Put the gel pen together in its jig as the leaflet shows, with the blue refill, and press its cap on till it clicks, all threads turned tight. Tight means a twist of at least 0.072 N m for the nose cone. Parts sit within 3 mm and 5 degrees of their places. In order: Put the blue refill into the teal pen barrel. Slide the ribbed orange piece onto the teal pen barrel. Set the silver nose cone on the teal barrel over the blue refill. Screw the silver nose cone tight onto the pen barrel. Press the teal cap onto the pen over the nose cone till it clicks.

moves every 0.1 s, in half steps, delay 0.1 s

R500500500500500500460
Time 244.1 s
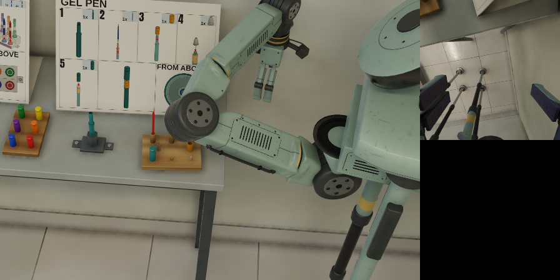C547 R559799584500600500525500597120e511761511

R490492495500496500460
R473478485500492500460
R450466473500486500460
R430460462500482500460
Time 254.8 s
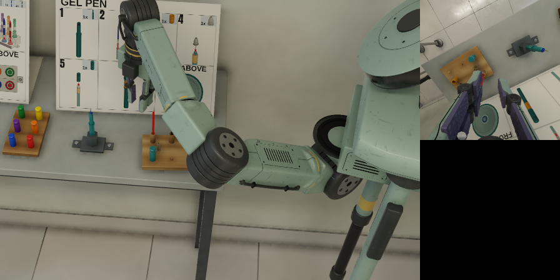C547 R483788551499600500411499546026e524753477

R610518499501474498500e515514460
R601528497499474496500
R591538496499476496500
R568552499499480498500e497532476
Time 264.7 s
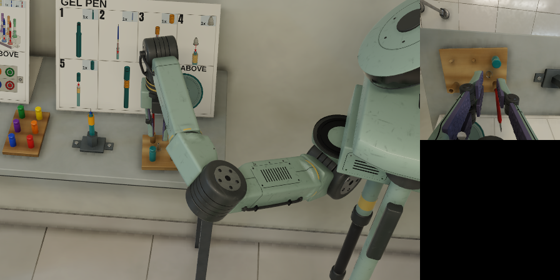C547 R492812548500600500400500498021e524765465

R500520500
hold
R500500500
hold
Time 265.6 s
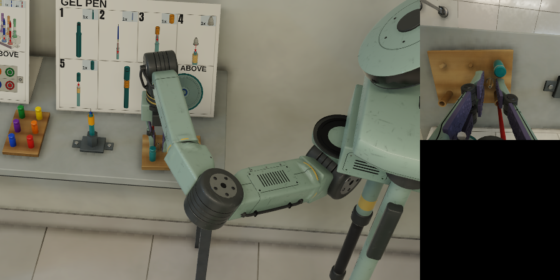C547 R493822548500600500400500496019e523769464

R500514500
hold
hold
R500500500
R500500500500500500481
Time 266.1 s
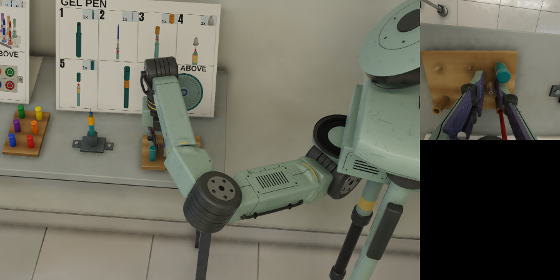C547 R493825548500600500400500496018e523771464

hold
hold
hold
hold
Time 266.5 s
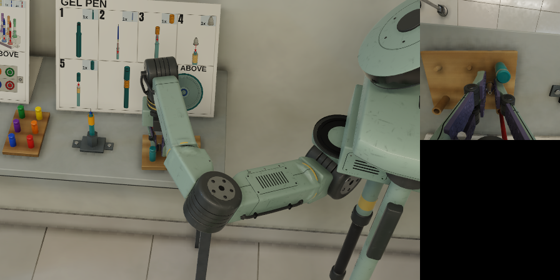C547 R493825548500600500400500496012e523771464

hold
R500496500
R500470500
R500440500
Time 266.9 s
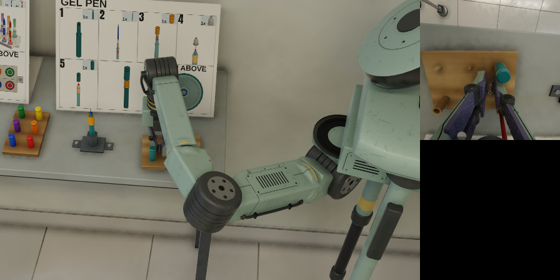C547 R493825548500600500400500496012e523771464

R500410500
R500398500
R500402500500498500500
R500418500500492500500
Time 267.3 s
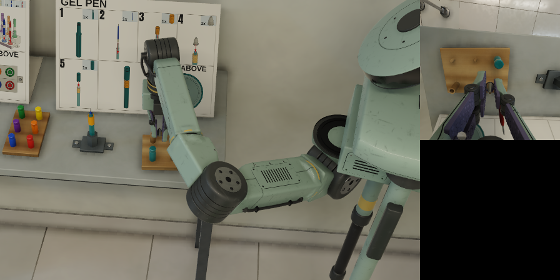C547 R493808548500600500400500496012e525763465

R492432500500480500500
R480442502499468498500
R466454504500462500500
R458464506500462500500
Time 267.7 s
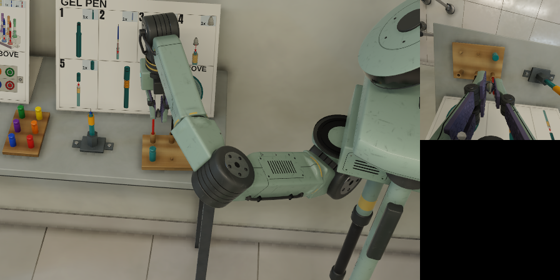C547 R491793548500600500401500483012e527755469

R452474506500462500500e484498530
R445482506500462500500e476508532
R441490505499462502500e481504533
R442494507499462502500
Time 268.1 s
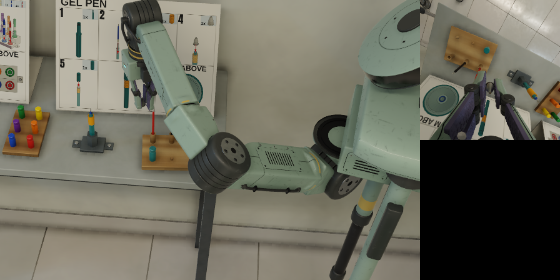C547 R481787550501600501410501456012e524754475

R443498506501462502500
R442500507500460500500
R442506507501462502500
R443510506499462502500
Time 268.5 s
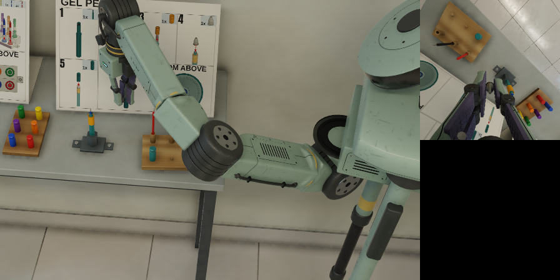C547 R469786551501600500426501433012e521753483

R443514506499462502500
R445518506501462502500
R452530506501462502500
R464538504501466502500
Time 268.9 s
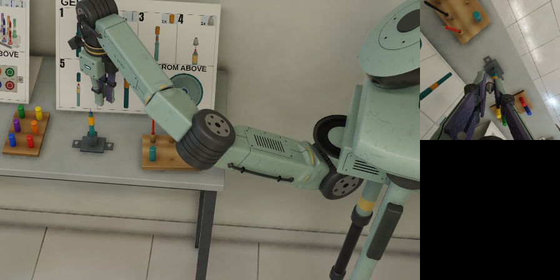C547 R457789552501600500447500415012e517754490

R480540504500480500500
R492536500
R499522498
hold
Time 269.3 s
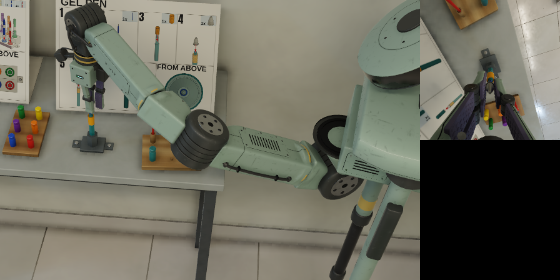C547 R452797553501600500462501408012e515758492

R500500500
hold
hold
R500504500
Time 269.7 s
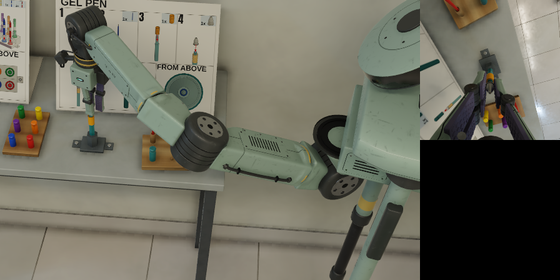C547 R452798553500600500461500408012e515758491

R501506502
R501508502
R500508500
R500510500
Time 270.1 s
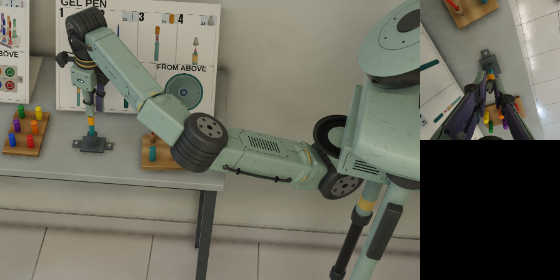C547 R452799553500600500461500408012e515758491

R500508500
R500510500
R500506500
hold
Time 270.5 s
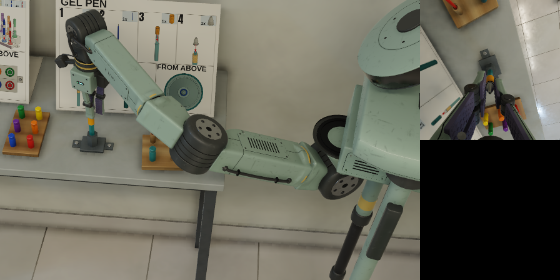C547 R452801553500600500461500408012e515759491

hold
R500502500500500500510
R500502500500500500508
hold
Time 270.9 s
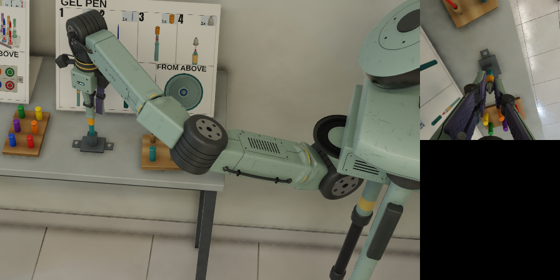C547 R452801553500600500462500408014e515759491

hold
R500500500500496500500
R501500502500478500500
R499500502500460500500
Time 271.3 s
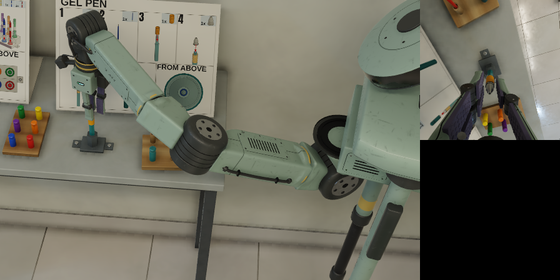C547 R452801553500600500464500407020e515759491

R497498503500450500500
R497500503500448500500
R499500502500448500500
R498500501500448500500
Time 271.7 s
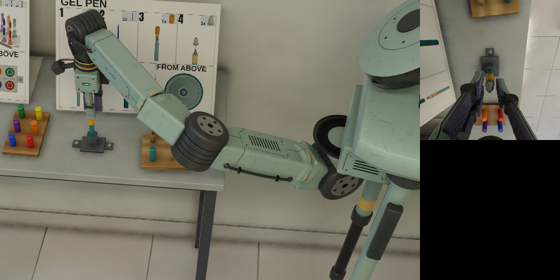C547 R452801553500600500499500400020e515758492

R498498501500446500500
R498500501500446500500e492510502
R498500501500448500500
R495502497500448500500
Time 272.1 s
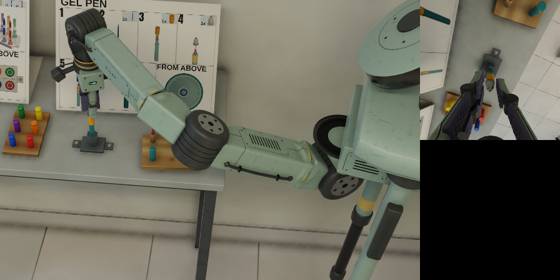C547 R451801554500600500537500407020e515757492

R498498499500448500500
R499498498500450500500
R499500498500470500500
hold
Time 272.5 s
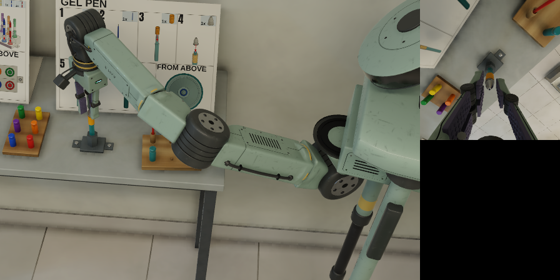C547 R451801553500600500567500426020e515757492

hold
R500500500500500500480
hold
hold
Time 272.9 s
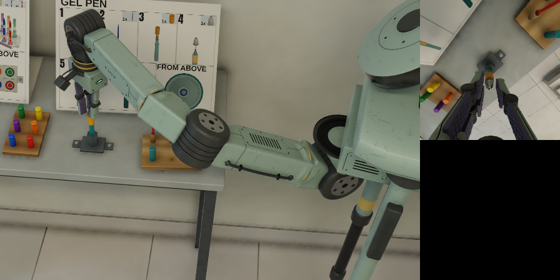C547 R451801553500600500568500427017e516756492

hold
hold
hold
R500500500500508500500
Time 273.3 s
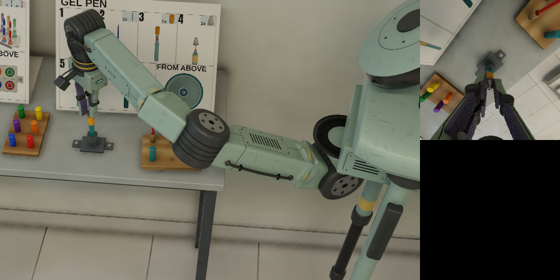C547 R451801553500600500568500427010e516756492

R498500501500546500500
R498500501500586500500
R498500501500610500500
R500500500500612500500
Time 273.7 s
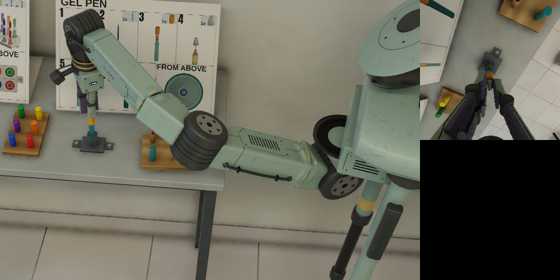C547 R451801553500600500533500406010e515758492

R500500500501614502500
R500500500501612502500
R498500501500614500500
R498502501500614500500
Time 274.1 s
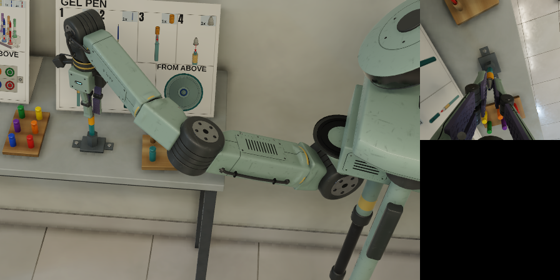C547 R450801553500600500453500412010e513761492

R499502502500614500500
R501502502501614502500
R501500502500614500500
R500500500500614500500
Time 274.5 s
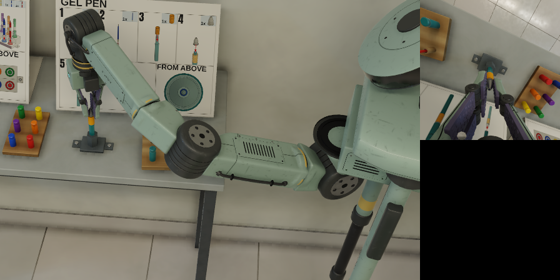C547 R450801553500600500404500473010e512765492

R499500502500616500500
R501500502500614500500
R501502502500614500500
R500502500502614501500
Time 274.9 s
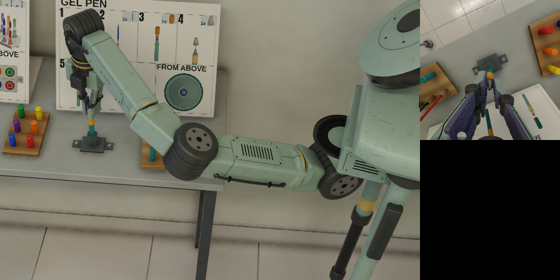C547 R450801554500600500415500553010e511767493

R500502500502614501500
R500500500500612500500
R501500502498616501500e504490501
R501500502501614502500
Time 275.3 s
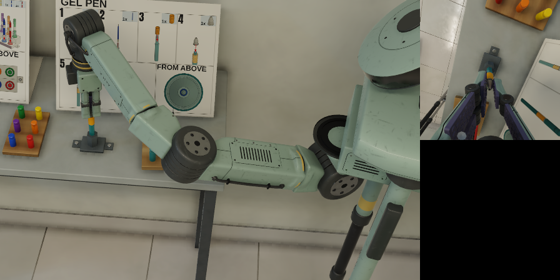C547 R450801554500600500480500598010e510769492

R502500499501616502500
R500502500500608500500
R500502500500568500500
R500500500500526500500
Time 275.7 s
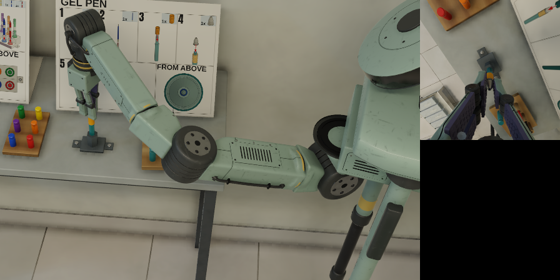C547 R451801554500600500555500584010e510769492

hold
hold
R500500500500500500510
hold
hold
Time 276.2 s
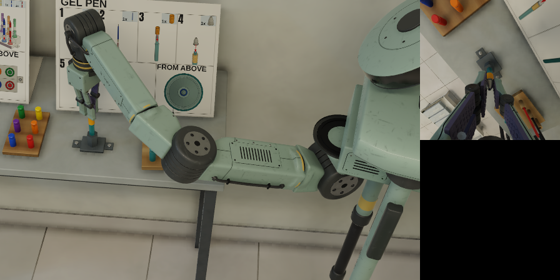C547 R451801554500600500559500581010e510769492

hold
R500500500500492500500
R500500500500456500500
R498500501500416500500
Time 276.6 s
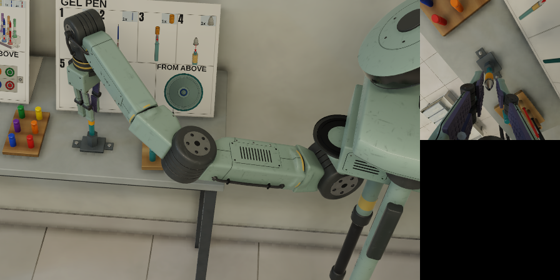C547 R451801554500600500557500582020e510769492

R498500501500396500500
R500500500500390500500
R500500500500388500500
R500500500500388500500
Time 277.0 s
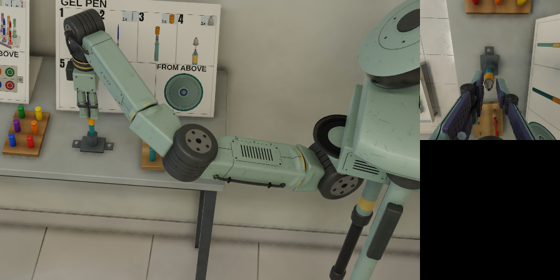C547 R450801554500600500494500600020e511767492

R498500501500392500500
R498500499500390500500
R499498498502388499500
R499500498502390499500
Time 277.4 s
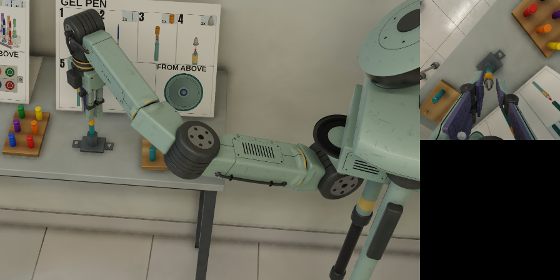C547 R450801554500600500425500566020e512765492

R500500500499390498500
R500500500499388498500
R500500500500388500500
R501500498500390500500
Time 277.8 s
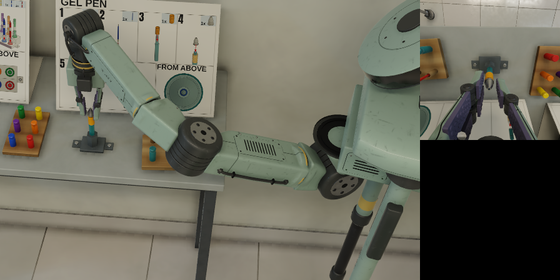C547 R450801554500600500400500492020e513763492

R501500498500390500500
R500500500500390500500
R500500500500392500500e509478503
R500498500500390500500
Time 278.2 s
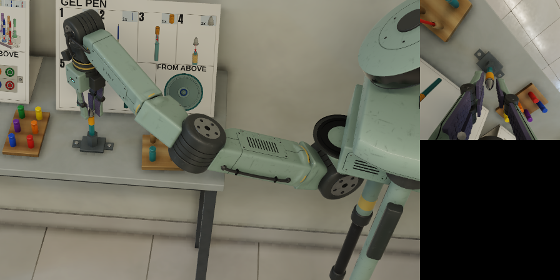C547 R450801553500600500436500423020e514759492

R502498499500388500500e502494499
R502500499500390500500
R500502500499390498500e501500502
R500500500499392498500e498508501
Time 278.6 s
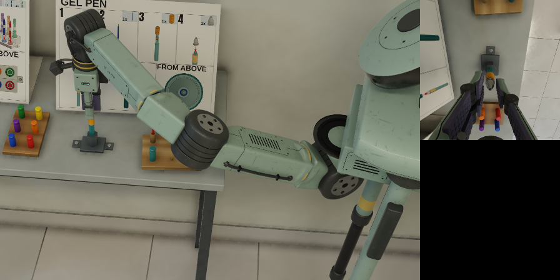C547 R451801553500600500510500400020e515757492

R500500500500392500500
R500500500500398500500
R502498499500434500500
hold
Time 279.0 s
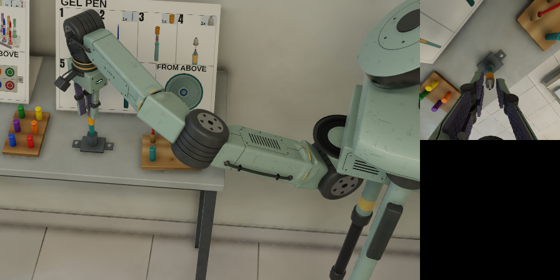C547 R451801553500600500576500436020e515756493

hold
hold
R500500500500500500480
hold
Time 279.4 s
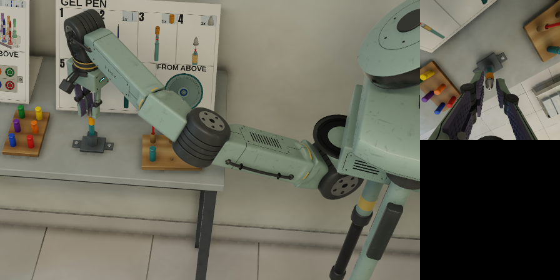C547 R451801553500600500583500444020e516756493

hold
hold
hold
hold
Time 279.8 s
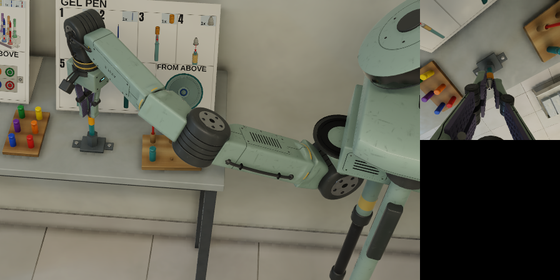C547 R451801553500600500583500444010e516756493

R498500501500508500500
R498500501500544500500
R500500500500584500500
R500500500501604502500
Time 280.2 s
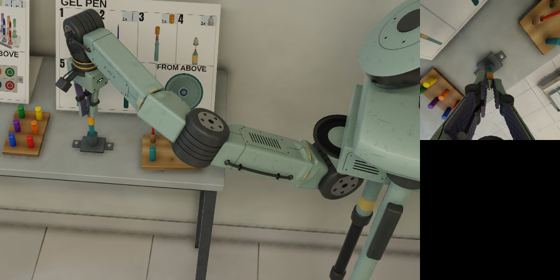C547 R451801553500600500570500428010e515757493

R500500500501610502500
R498500501502610499500
R498500501502608499500
R498500501500610500500
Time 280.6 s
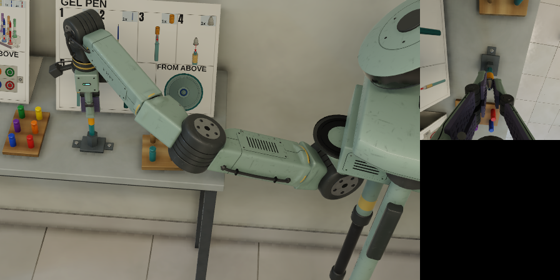C547 R450801553500600500499500400010e514760492

R500500500501610502500
R500502500501608502500
R498502501500610500500
R499502502500610500500
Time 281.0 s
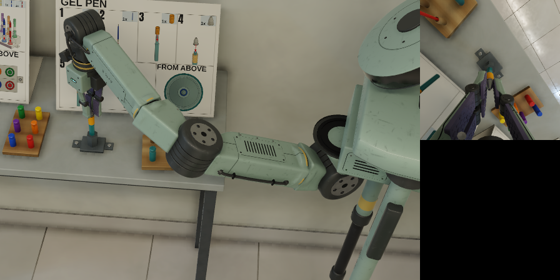C547 R450801553500600500428500431010e513763492

R499502502500608500500
R501500502500610500500
R500500500502610499500
R501500502502610499500
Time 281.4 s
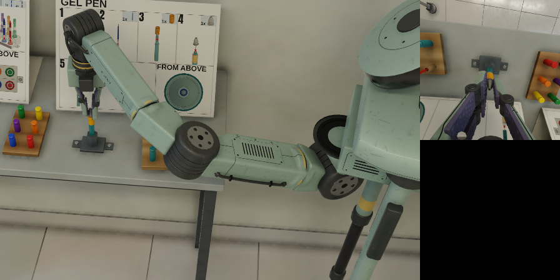C547 R450801553500600500400500502010e511766492

R501500502501610502500
R501502502501610502500
R500502500500608500500
R500502500500610500500
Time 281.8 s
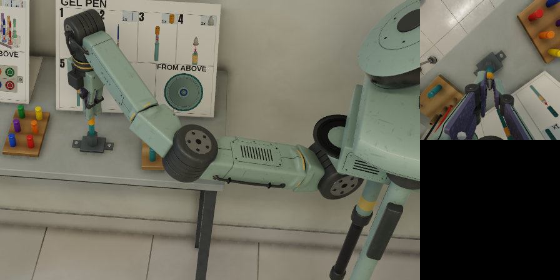C547 R450801554500600500432500573010e511768492

R501502502500610500500e502494499
R500500500500612500500
R500500500500608500500
R500500500500610500500
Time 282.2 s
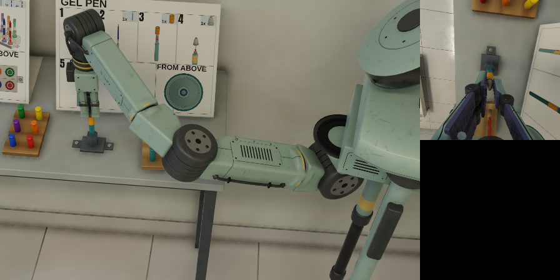C547 R450801554500600500504500600010e510768492

R500502500501602502500
R500502500501564502500
R500500500500528500500
hold
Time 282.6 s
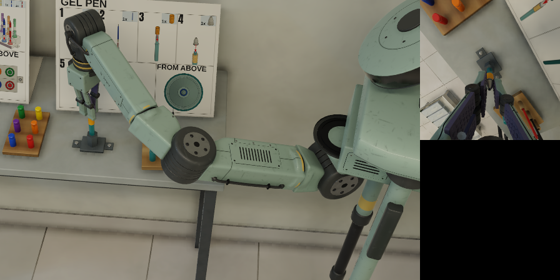C547 R451801554500600500558500581010e510770492

hold
R500500500500500500510
hold
hold
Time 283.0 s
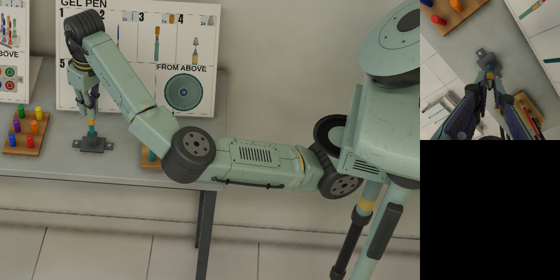C547 R451801554500600500559500581013e510770493

hold
R500500500500492500500
R500500500500454500500
R500500500500412500500
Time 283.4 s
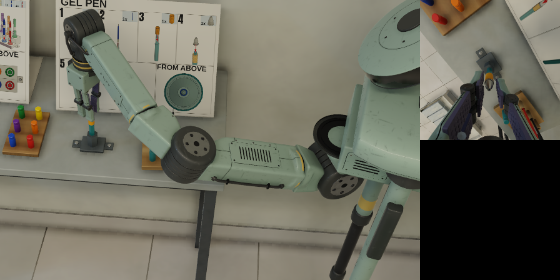C547 R451801554500600500555500584020e510770493

R500500500500388500500
R500500500500384500500
R498500501500386500500
R498500499500386500500
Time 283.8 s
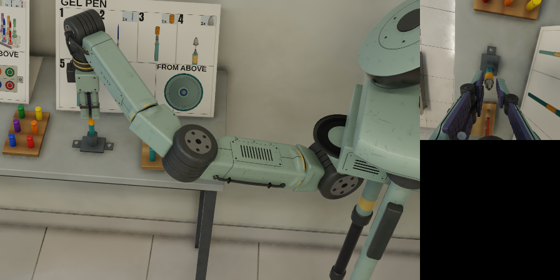C547 R451801554500600500480500598020e511768492

R500500500500386500500
R500500500500386500500
R500498500500384500500
R499498498500384500500
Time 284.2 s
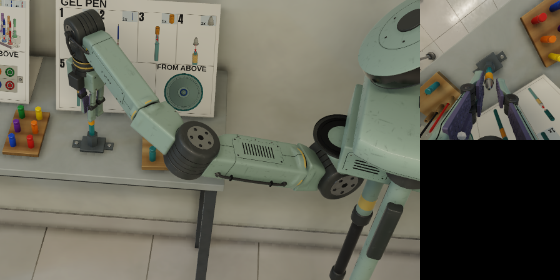C547 R450801554500600500415500552020e511766492

R499500498500384500500
R499500498502388499500
R500500500502386499500e507480502
R499500498500384500500
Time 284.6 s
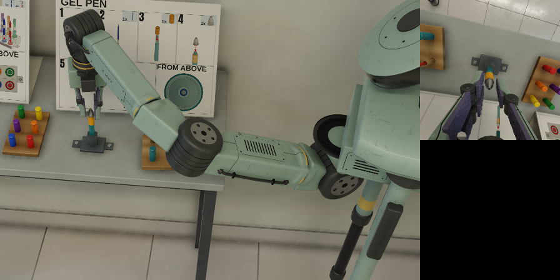C547 R450801553500600500404500472020e513763492

R500500500499384498500
R502500499499384498500
R502500499500386500500
R502500499500386500500
